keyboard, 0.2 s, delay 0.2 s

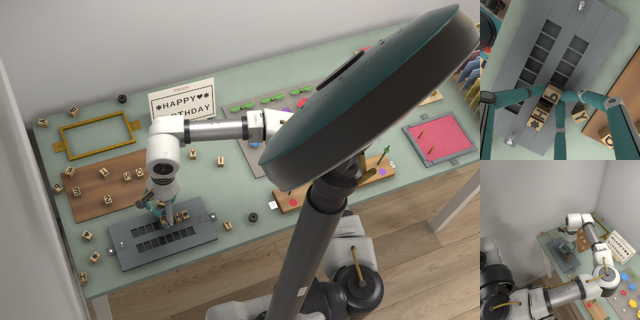R -35 1535 715, 1 100 -5, -37 5 93, 17, tips 0 -30 201, 7 3 199, -5 4 199. Base. Camera 1572, 10 86 50, 99 -11 0

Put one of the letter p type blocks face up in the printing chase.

> f2 x15
